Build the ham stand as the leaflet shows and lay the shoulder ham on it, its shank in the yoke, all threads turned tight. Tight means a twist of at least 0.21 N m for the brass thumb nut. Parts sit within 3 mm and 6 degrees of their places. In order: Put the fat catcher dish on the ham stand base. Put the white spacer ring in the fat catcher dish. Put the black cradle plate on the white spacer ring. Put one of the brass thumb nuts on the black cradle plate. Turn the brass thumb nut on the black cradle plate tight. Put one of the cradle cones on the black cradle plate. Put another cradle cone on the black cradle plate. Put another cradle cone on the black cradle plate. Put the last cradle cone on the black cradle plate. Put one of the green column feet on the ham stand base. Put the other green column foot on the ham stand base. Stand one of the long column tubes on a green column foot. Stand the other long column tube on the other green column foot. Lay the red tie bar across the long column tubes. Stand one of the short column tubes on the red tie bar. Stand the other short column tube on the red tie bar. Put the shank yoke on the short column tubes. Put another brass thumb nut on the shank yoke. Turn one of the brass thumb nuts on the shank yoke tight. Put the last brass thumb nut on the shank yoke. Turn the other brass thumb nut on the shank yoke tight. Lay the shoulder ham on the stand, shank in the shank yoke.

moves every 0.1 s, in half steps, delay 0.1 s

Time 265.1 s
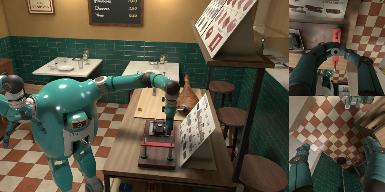C525 R377645455500600500572500569126t500425646i512574647m488574647e305597471 L535669509499600503491503400011t500515645i512487647m488486647e507627574

L520508497
L506508498
L502510500
L500516500
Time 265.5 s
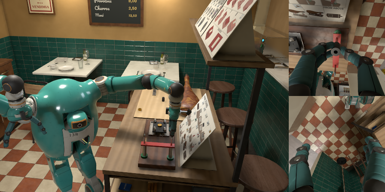C525 R377645455500600500572500570126t500425646i512574647m488574647e305597471 L538670508499600504491504400011t500515645i512487647m488486647e507627571

L500524500
L500532500
L500534500t500491497m500509496
L500536500
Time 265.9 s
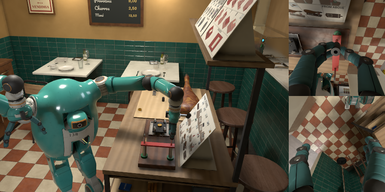C525 R377645455500600500572500570126t500425646i512574647m488574647e305597471 L538677508500600504491504400011t500515645i512487646m488486647e508630572

L500536500
L500536500
L500530500
L500522500
